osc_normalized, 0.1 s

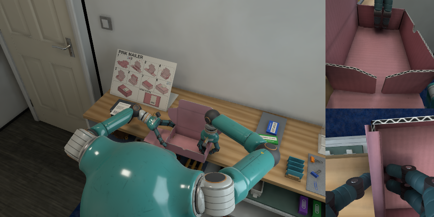R 463 -109 845, -1 -1 -100, 1 100 -1, 15, tips 0 -16 144, 12 16 145, -12 15 145. L 469 97 869, -4 -92 -38, -100 2 5, 126, tips 0 81 142, 12 -81 143, -12 -80 143. Base. Camera -424 -283 1890, 68 33 -65, 42 -91 -1

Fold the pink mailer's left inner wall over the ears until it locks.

[0.004, 0.008, 0.005, -0.021, -0.001, 0.007, 0.55, 0.000, -0.014, 0.001, 0.000, 0.010, -0.003, 0.000, 0.011, 0.000, 0.000, 0.000, 0.000, 0.000, 0.000, 0.000, -1.00, 0.000, 0.000, 0.000, 0.000, 0.000, 0.000, 0.000, 0.000, 0.000, 0.000, 0.000, 0.000]
